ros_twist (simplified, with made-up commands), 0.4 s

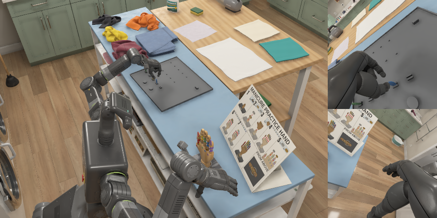R 411 -399 323, 0 0 -100, 100 0 0, 96, tips 15 -12 123, 21 106 124, 4 106 125, -13 107 122, -28 104 102. L 419 620 69, 8 2 -100, -95 -30 -9, 5, tips 15 -33 125, 16 -61 125, 7 -43 74, -10 -40 66, -22 -39 59. Base. Camera 145 -986 1296, 14 72 -68, 97 -24 -5

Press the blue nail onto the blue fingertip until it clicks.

right_twist: {linear: {x: 0.000, y: 0.000, z: 0.000}, angular: {x: 0.00, y: 0.00, z: 0.00}}
right_gripper: {position: 0.096}
right_thumb: {thumb_x: 0.000, thumb_y: 0.000, thumb_z: 0.000}
right_index: {index_x: 0.000, index_y: 0.000, index_z: 0.000}
right_middle: {middle_x: 0.000, middle_y: 0.000, middle_z: 0.000}
right_ring: {ring_x: 0.000, ring_y: 0.000, ring_z: 0.000}
right_little: {little_x: 0.000, little_y: 0.000, little_z: 0.000}
left_twist: {linear: {x: -0.001, y: -0.001, z: -0.028}, angular: {x: 0.00, y: 0.00, z: -0.02}}
left_gripper: {position: 0.005}
left_thumb: {thumb_x: 0.000, thumb_y: 0.000, thumb_z: 0.000}
left_index: {index_x: 0.000, index_y: 0.000, index_z: 0.000}
left_middle: {middle_x: 0.000, middle_y: 0.000, middle_z: 0.000}
left_ring: {ring_x: 0.000, ring_y: 0.000, ring_z: 0.000}
left_little: {little_x: 0.000, little_y: 0.000, little_z: 0.000}
cmd_vel: {linear: {x: 0.000, y: 0.000}, angular: {z: 0.000}}
